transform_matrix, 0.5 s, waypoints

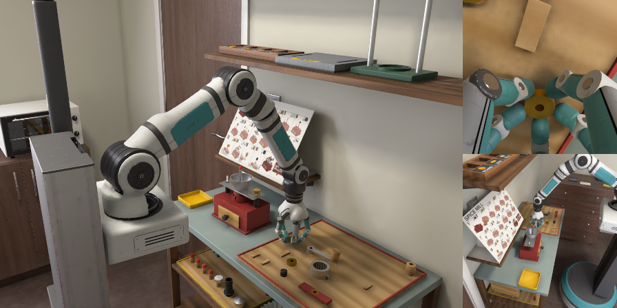R 628 71 36, 0 0 -100, 45 89 0, 28, tips 0 -22 146, 21 -7 145, 13 18 145, -13 18 145, -21 -7 145. Camera -193 -948 818, 46 82 -34, 87 -49 0
matrix: -0.892 0.452 0.000 0.628 0.452 0.892 0.001 0.071 0.000 0.001 -1.000 0.036; gripper: 0.028; thumb: 0.000 -0.022 0.146; index: 0.021 -0.007 0.145; middle: 0.013 0.018 0.145; ring: -0.013 0.018 0.145; little: -0.021 -0.007 0.145

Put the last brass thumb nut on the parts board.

matrix: -0.776 0.631 0.004 0.620 0.631 0.776 -0.001 0.109 -0.004 0.001 -1.000 0.125; gripper: 0.038; thumb: 0.000 -0.027 0.146; index: 0.026 -0.008 0.146; middle: 0.016 0.022 0.146; ring: -0.015 0.021 0.146; little: -0.025 -0.008 0.146
